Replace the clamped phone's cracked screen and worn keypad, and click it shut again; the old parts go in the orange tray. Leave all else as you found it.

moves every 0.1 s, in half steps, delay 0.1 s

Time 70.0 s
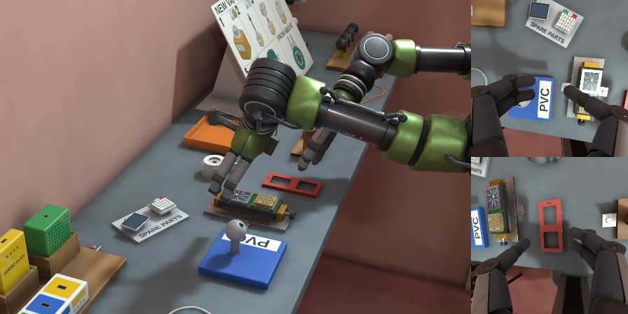C529 R541662540454588487529528592061t500461645i512538646m488538646e657611569 L501655498467594499533512593039t500529630i512472631m488472631e598612465

R528480506490504536500 L521538586501498452500
R519488504494502524500 L517540571501498459500
L513534551501500470500
L509520529502500482500
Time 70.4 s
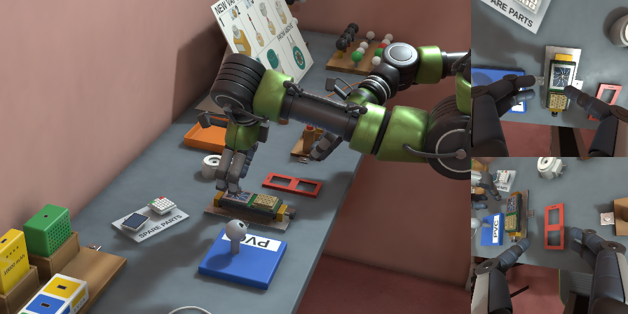C529 R545659541436575483523539589061t500461645i512538646m488538646e669607569 L505661512492600499534503594039t500529630i512472631m488472631e585611469

hold
hold
hold
hold
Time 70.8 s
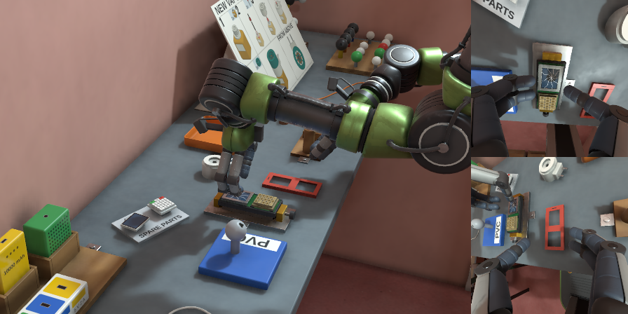C529 R545659541435574483522540589061t500461645i512538646m488538646e670607569 L506664516500600500534500594039t500529630i512472631m488472631e582610471

hold
Rt500495502i500505502m500505502 L500500500
Rt500483504i500516503m500517503
Rt500473502i500525502m500526502
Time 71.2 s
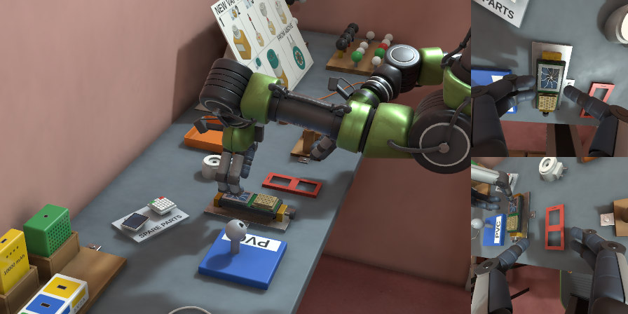C529 R545659541435574483522540589067t500458646i512541648m488541648e670607569 L506664516500600500534500594039t500529630i512472631m488472631e582610471

Rt500473499i500527499m500528499
Rt500480497i500521497m500521497
hold
hold
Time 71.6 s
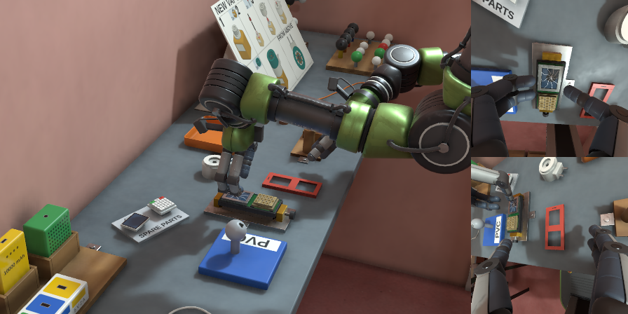C529 R545659541435574483522540589126t500428646i512571648m488572648e670607569 L506664516500600500534500594039t500529630i512472631m488472631e581610471

hold
Rt500504500i500496500m500496500 L502516499
Rt500512500i500488500m500488500 L502532499
L502538499
Rt500511499i500490499m500490499 L502534499
